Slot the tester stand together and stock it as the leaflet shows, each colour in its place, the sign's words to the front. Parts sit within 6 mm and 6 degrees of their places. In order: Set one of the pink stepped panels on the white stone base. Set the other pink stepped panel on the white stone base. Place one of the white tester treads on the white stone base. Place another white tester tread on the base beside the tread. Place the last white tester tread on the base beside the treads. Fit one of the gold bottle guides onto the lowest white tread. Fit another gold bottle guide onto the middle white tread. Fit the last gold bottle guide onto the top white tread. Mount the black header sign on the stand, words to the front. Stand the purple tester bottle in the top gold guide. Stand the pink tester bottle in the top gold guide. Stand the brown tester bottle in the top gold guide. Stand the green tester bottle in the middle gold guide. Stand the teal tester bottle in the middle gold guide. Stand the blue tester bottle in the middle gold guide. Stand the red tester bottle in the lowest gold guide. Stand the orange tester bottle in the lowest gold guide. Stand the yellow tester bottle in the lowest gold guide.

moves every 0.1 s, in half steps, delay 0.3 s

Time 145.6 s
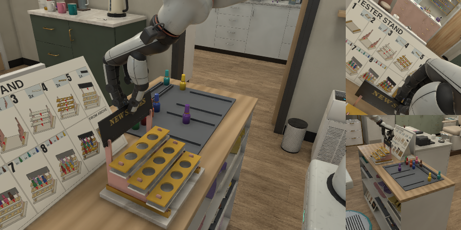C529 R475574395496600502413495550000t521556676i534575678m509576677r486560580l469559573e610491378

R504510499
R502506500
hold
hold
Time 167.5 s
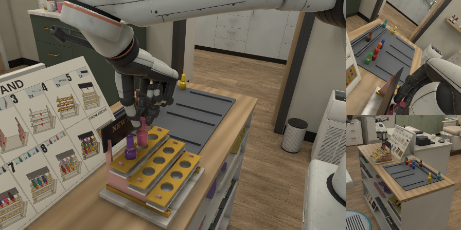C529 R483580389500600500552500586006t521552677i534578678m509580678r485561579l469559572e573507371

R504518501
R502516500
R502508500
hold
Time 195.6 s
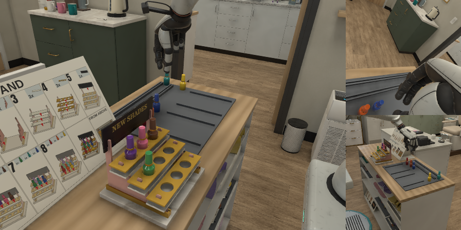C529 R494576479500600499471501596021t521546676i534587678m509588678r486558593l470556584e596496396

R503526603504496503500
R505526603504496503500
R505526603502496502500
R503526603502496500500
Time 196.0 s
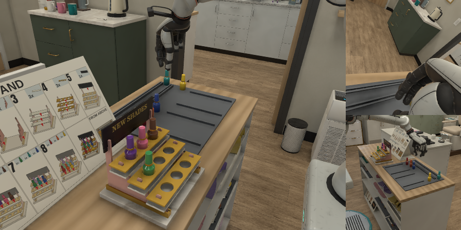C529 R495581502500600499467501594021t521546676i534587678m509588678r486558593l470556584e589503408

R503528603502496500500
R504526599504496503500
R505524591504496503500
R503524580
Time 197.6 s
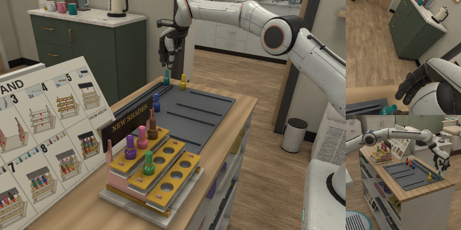C529 R496598551499600500461500592021t521546676i534587678m509588678r486558593l470556584e577539441

R501514496
R499530496502498500500
R498536498
R498530498502500502500
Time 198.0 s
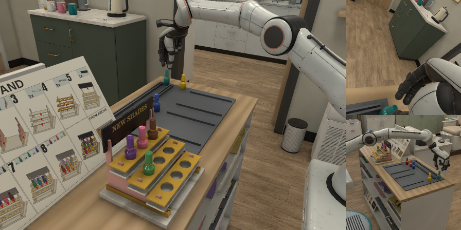C529 R496598551499600500461500592021t521546676i534587678m509588678r486558593l470556584e577539441

R500518498
hold
hold
Rt500502500i500497500m500498500
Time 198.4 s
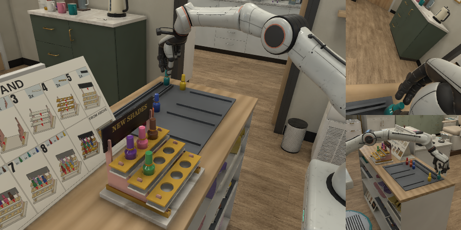C529 R495605551499600500460499592021t521546676i534587678m509588678r486558593l470556584e577538440

Rt500504500i500495500m500496500
Ri500495500m500496500
Rt500504500i500495500m500496500
Rt500504500i500495500m500496500
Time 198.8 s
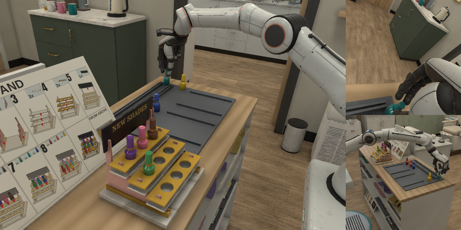C529 R495605551498600501460499592019t521546676i534586678m509587678r486558593l470556584e578537440

Ri500495500m500496500
Rt500499500i500494500m500495500
Rt500502499i499499499m500500499
Rt501508498i499498499m500499499r500500498l500500498
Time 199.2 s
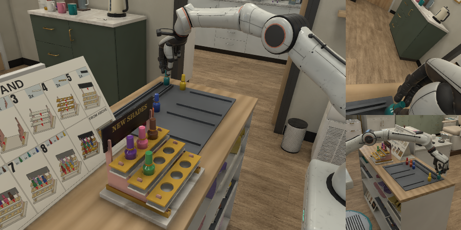C529 R495605551498600501460499592009t521550677i534580678m509582678r486558593l470556584e578537440

Rt501513496i499498498m500498498r500500496l500500496
Ri499496498m500496498r500500496l501500496
Ri499494498m500495498r500500496l501501496
Rr500500496l501501496
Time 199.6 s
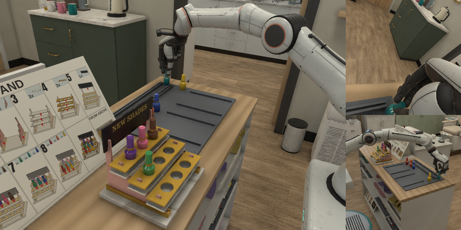C529 R495606551498600501460499592007t521551676i534579678m509581678r486557592l470556583e578538440

Rr500501496
Rr500501496l500501497
R501494494r500501496l500501497
R503474478
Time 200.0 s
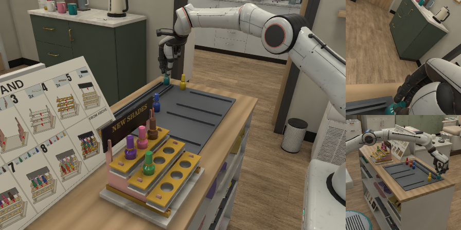C529 R495606551498600501460499592006t521552676i534578678m509581678r486557587l470557578e578537440

R505456458500502500500r499501496l500501497
R508456432500504500500
R511470410500506500500
R509478398500506498500r500502498l500501499
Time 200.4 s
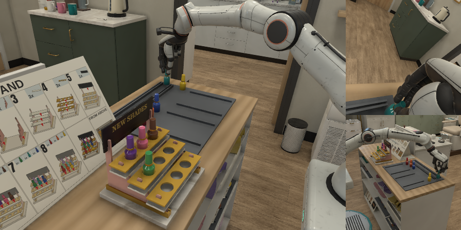C529 R495603548498600501460499592006t521552676i534578678m509581678r486558583l470558575e578535439

R512478394498506498500
R512478394498506498500
R513476390498506498500
R511478392496504497500
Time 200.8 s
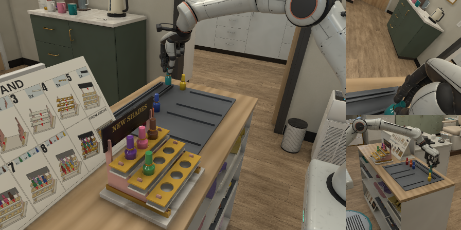C529 R497596528498600502464498593006t521552676i534578678m509581678r486560580l469559572e583516425

R512478394496504497500
R512478394496506497500
R512478396496506499500
R512478396496506499500
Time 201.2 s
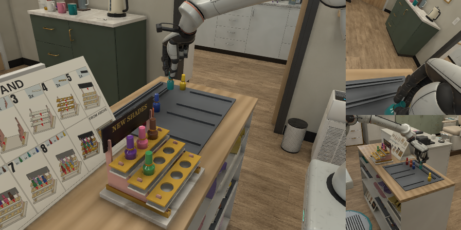C529 R500592505498600502468498595006t521552676i534578678m509581678r486560579l469560572e591503410

R512478394496506497500
R513478392498506498500
R513478392498506498500
R512478394496506497500
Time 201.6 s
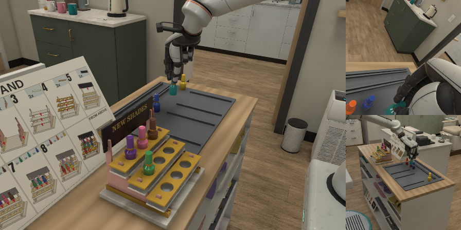C529 R503588482497600501473498596006t521552676i534578678m509581678r486560579l469560572e599495397

R510478396496506497500
R510478394496506497500
R512478396496506497500
R512478396496506497500
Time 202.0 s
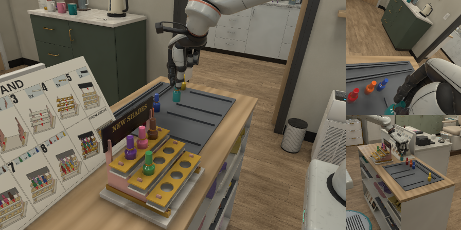C529 R506583459497600502478498597006t521552676i534578678m509581678r486560579l469560572e608491386

R510478396496506497500
R506476393495506497500
R500476396494506499500
R489472398496508499500
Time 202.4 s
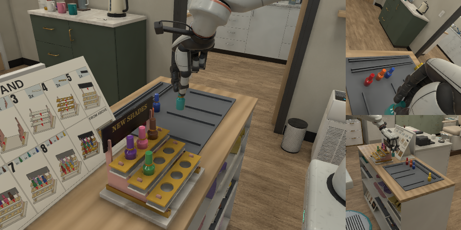C529 R508579435498600502482498598006t521552676i534578678m509581678r486560579l469560572e616490380

R480470400496508497500
R470470400495506497500
R461470402495508497500
R456480407496510497500
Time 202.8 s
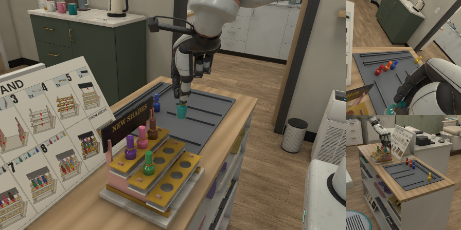C529 R508573413498600501488498599006t521552676i534578678m509581678r486560579l469560572e619489378

R453498410496510497500
R463528431496508499500
R477554454
R489564475
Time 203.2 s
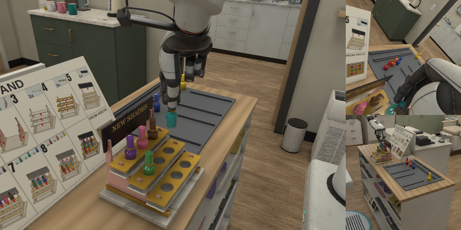C529 R499568392499600500495499600006t521552676i534578678m509581678r486560579l469560572e610491375

R496560491t502509498m500494497r499501500
R500536498
R502512500
hold
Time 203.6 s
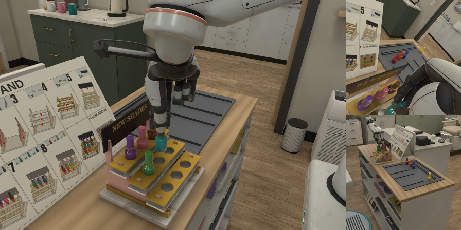C529 R495580383500600500497500600006t521552676i534578678m509581678r486560579l469560572e599493372

hold
hold
hold
R502498502
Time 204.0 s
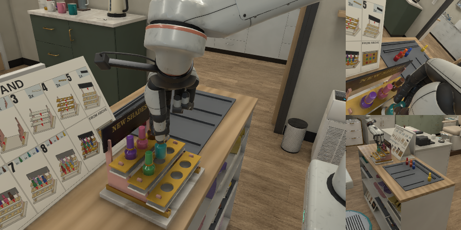C529 R495583383500600499497501600006t522552676i534578678m509581677r485561579l469560572e598494372

R503498505
hold
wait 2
R502504500500500502500
R502508500499500504500
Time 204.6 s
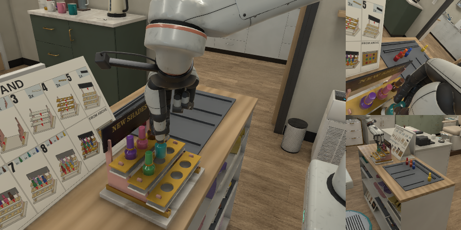C529 R495583383500600499497501600006t522552676i534578678m509581677r485561579l469560572e599493372

R502508502501500504500
R502508502
R504510501
R504512501
R502514502
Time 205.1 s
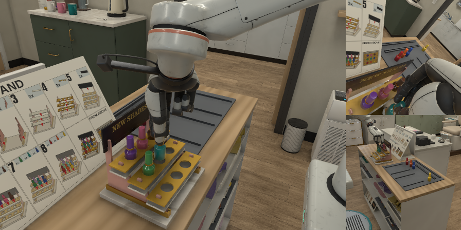C529 R494585383497600499497501600006t522552676i534578678m509581677r485561579l469560572e599493372

R502516502
R504518503
R504516501
R502508500
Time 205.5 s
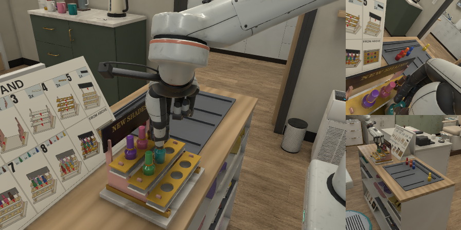C529 R494588383497600499497501600006t522552676i534578678m509581677r485561579l469560572e598494372

hold
hold
Rt500505498i499498499m500498499
Rt500501500i500499500m500499500
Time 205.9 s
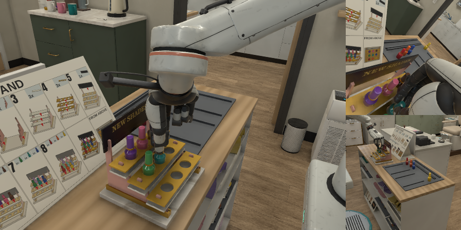C529 R494592383497600499497501600006t522552676i534578678m509581677r485561579l469560572e597494371

Rt500499500i500501500m500501500
Rt500498500i500502500m500502500
Rt500498500i500503500m500503500
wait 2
Ri500503500r500498503l501498503
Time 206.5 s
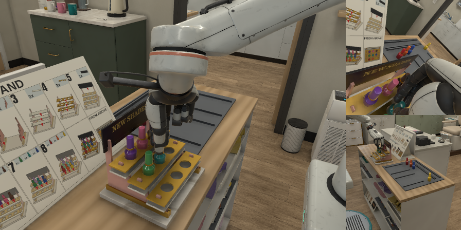C529 R494592383497600499497501600009t522550677i534579678m509582677r485561579l469560572e597494371

R504482503t500496500i500506500m500503500r500499505l500498504
R504452503r501495507l501497508
R506430518500498500500r500498508l500499505
R512426541500496500500r500500506
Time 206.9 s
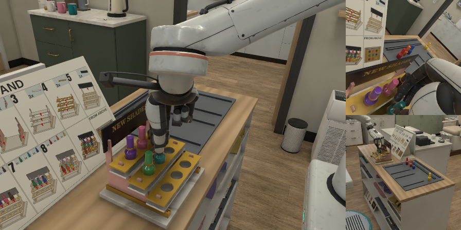C529 R494591383497600499497501600013t522549677i534583678m509584677r485560581l469559574e597494371

R517446567498492500500m500501501r500501505l501500502
R524476589500488498500i499500500r500500503l501500502
R525498603502486498500m500501500r500500503l501500502
R522506607502488500500r500500502l500500502
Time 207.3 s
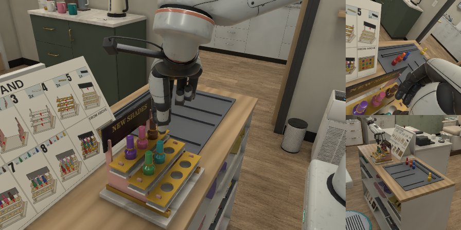C529 R496577389497600499495501600020t522545677i534587678m509587677r486558590l469557580e603492373

R517510606502488500500
R509514604502488500500l500499502
R498516608502490500500l501499501
R490518606504490501500l501499501
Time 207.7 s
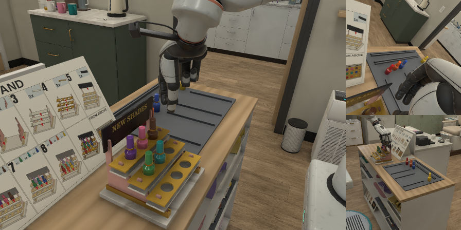C529 R500577411498600498485501599021t522545677i533587678m509588678r486558593l469557583e611490378

R484520603504490501500
R480520602504490503500
R478520604504490503500
R476520603504490503500
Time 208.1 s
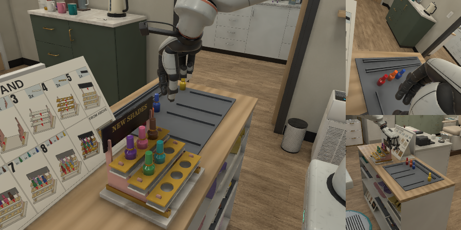C529 R499581435499600498476501597021t522545677i533587678m509588678r486557594l470556584e610491381

R476522603504490503500
R479522602502492502500
R479522600502492500500
R477526601504490501500
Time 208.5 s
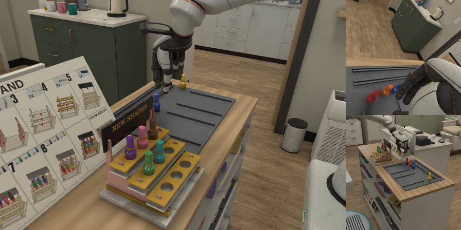C529 R493585457499600499468501595021t522545677i533587678m509588678r486557594l470555584e602493388

R482536578504492503500
R490550547
R496542518
R500522502
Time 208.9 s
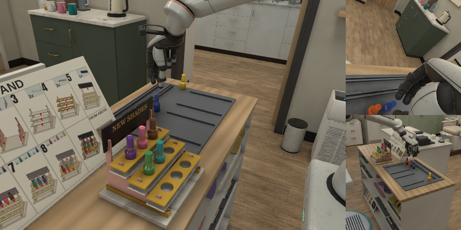C529 R488591479500600499461501592021t522545677i533587678m509588678r486557594l470555584e592498398

R500504498502500502500
hold
hold
R500514498
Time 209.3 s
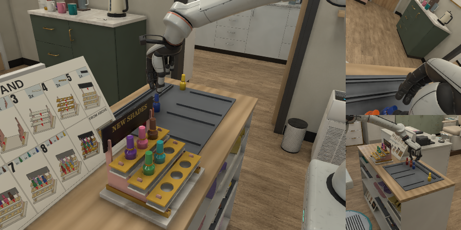C529 R487598483499600500460500592021t522545677i533587678m509588678r486557594l470555584e588501402

R500530498
R500538500
R502532500
R502516500
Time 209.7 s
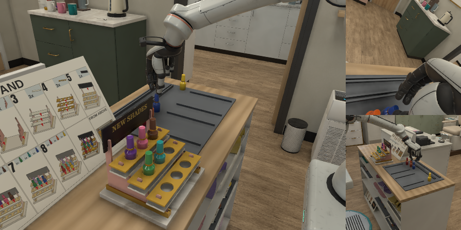C529 R487600483499600500461500592021t522545677i533587678m509588678r486557594l470555584e588502402

hold
R502498498
Rt500502500i500497500m500498500
Rt500505500i500495500m500496500
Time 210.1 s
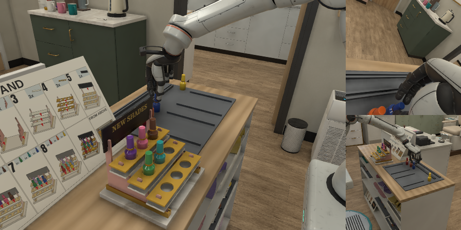C529 R487606484499600500460500592021t522545677i533587678m509588678r486557594l470555584e586503404

Ri500494500m500496500
Rt500504500i500494500m500495500
Rt499504500i500494500m500495500
Rt499501500i500494499m500495500
Rt500499500i500499499m500495500
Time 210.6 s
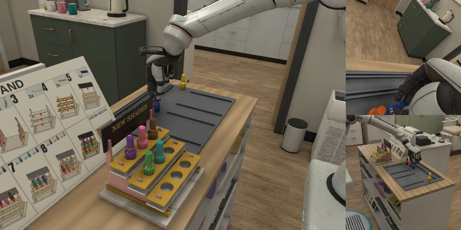C529 R487606483499600500460500592012t522549677i533582678m509584678r486557594l470555584e586503404

Rt501504499i500498499m500499499
Rt501510497i499497499m499499498r500500497l500500498
Rt501511497r500500496l501501496
Ri499496499m499497499r500500496
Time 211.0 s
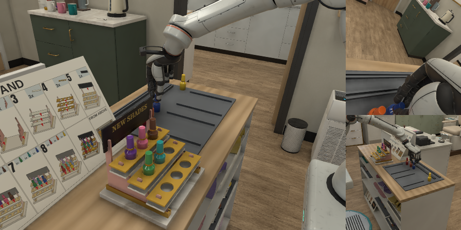C529 R487606483499600500460500592009t521548677i534578678m509579678r486557594l470555584e586503403

Rt501507498r500500496l501501496
Rm500496499r500500496l501501497
Rt501507498r500500496l501501497
Rt501508498r500501496l500501497
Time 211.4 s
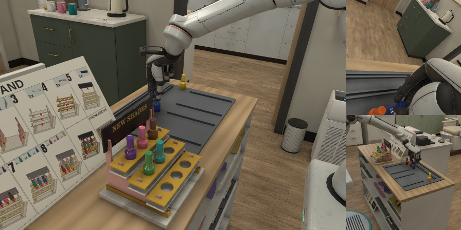C529 R487606483499600500460500592007t521552676i534578678m508581678r486557590l470556580e586503404

hold
Rr499501496l500501497
Ri499495498r499501496l500501497
hold
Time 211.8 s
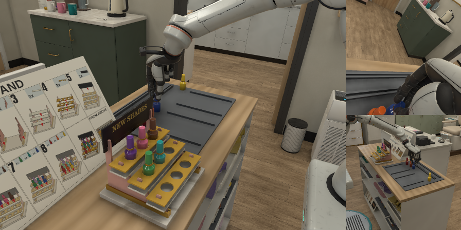C529 R487606483499600500460500592006t521551676i534578678m509580678r486558585l470558576e586503404

Rt501509497m500496498r500502498l500501498
R502498498r500502498
hold
Rr499502499
R504486489t501510497
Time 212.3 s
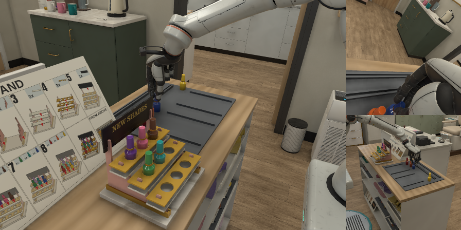C529 R487606483499600500460500592006t521552676i534578678m509580677r486559580l469559573e586503404

R514464472500502500500
R525452448500504500500i499495498
R536458424500508500500t501511497m500495498
R542468407500510500500
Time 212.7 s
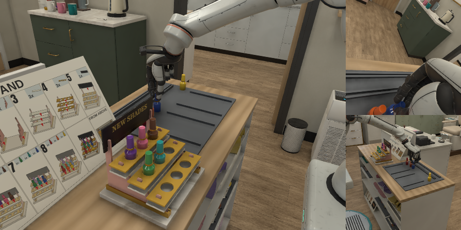C529 R488604482499600500461500592006t521552676i534578678m509580677r485561579l469560572e586502403

R545472401500510500500
R545472403498510498500
R545472403496510497500
R545472403496510497500
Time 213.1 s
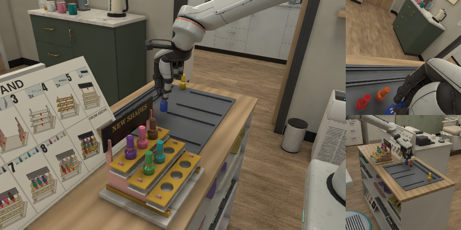C529 R496596465497600501466498594006t521552676i534578678m509580677r485561579l469560572e597495393

R545472403498510498500
R539470402498510498500
R529468400496512497500
R514464397495512495500
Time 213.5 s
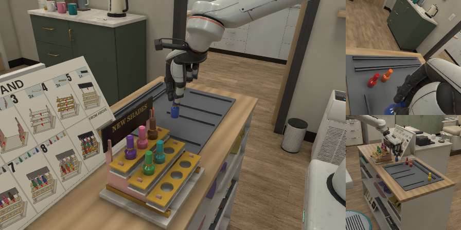C529 R506590443497600501474498597006t521552676i534578678m509580678r485561579l469560572e611491383

R497462397495512495500
R480462400496514497500
R467460403496514497500
R460472410495514497500
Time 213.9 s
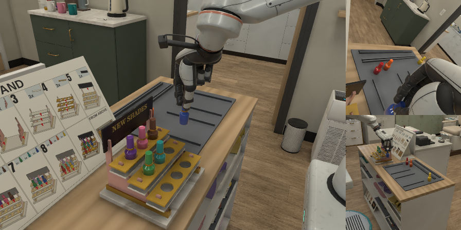C529 R510583421498600501483498598006t521552676i534578678m509580678r485561579l469560572e620489378

R460494416495514497500
R469520436496510497500
R483544466496504499500
R496544489
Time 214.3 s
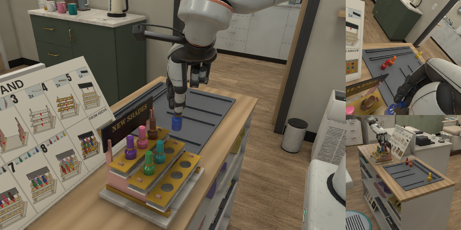C529 R504576400499600500494499600006t521552676i534578678m509580678r485561579l469560572e614490377

R500522498
hold
hold
hold
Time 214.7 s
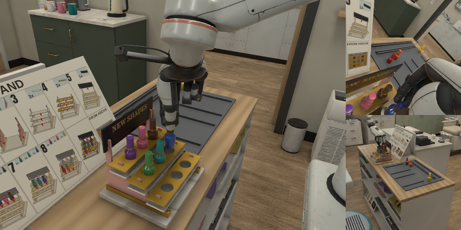C529 R500584393500600499497501600006t521552676i534578678m509580678r485561579l469560572e605492375

hold
hold
R504498503
hold
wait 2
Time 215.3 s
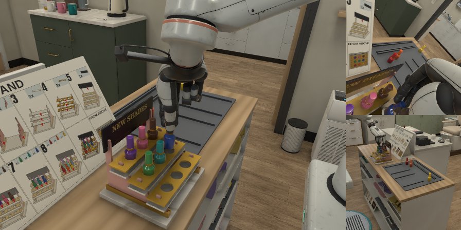C529 R500583393499600499497501600006t521552676i534578678m509580678r485561579l469560572e605492375

R502502500504500501500
R500506500508500500500
R500510500
R502510500
R504510503
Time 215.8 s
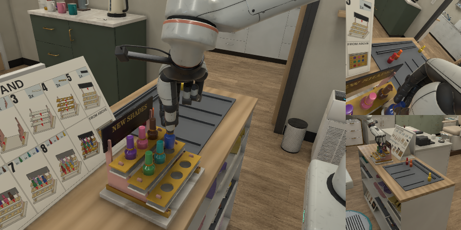C529 R500584394499600500497500600006t521552676i534578678m509580678r485561579l469560572e605492375

R504512503
R502514500
R502516500
R502518500
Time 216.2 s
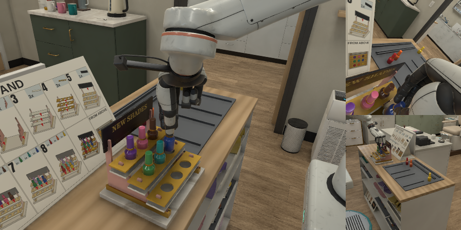C529 R500586394500600502497498600006t521552676i534578678m509580678r485561579l469560572e603492374

R502516502
R502510502t502510497i498494498m500494497
hold
hold
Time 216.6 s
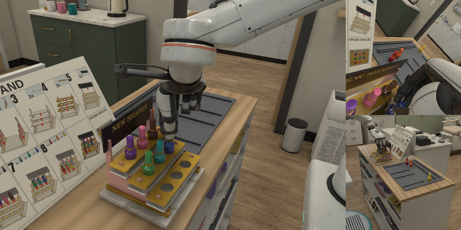C529 R500590394500600502497498600006t521552676i534578678m509580678r485561579l469560572e602492374

Rt501508498i499496499m499496498
Rt500503499i500499499m500499499
Rt500499500i500501500m500501500
Rt500499500i500501500m500501500
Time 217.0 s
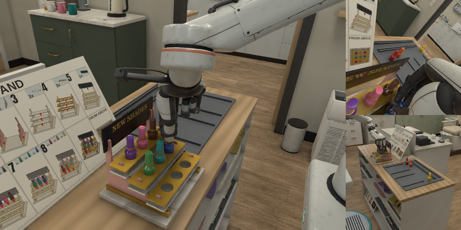C529 R500591394500600502497498600006t521552676i534578678m509580677r485561579l469560572e602492374

Rt500498500i500502500m500502500
Ri500502500m500502500
hold
Rt500499500
R502492500t500497500i500505500m500502500r500499502l500499502
R502466500i500506500m500504500r501497505l500498505
R502436502t500497500i500506500r501497509l501496506
R499416514r501499506l501498507
